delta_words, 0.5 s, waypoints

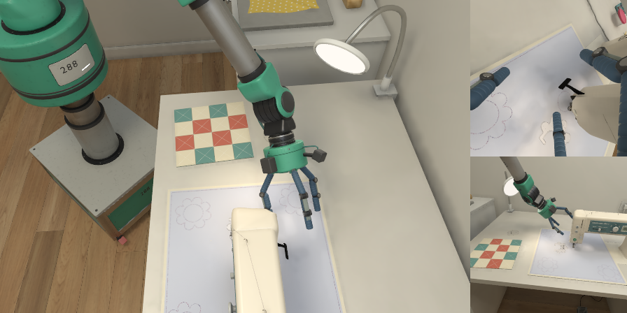R 124 869 421, 20 67 -71, 19 -74 -65, 128. Camera 951, -4 81 58, 100 5 0

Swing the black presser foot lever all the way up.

R right 19 down 24 near 53 cw 1
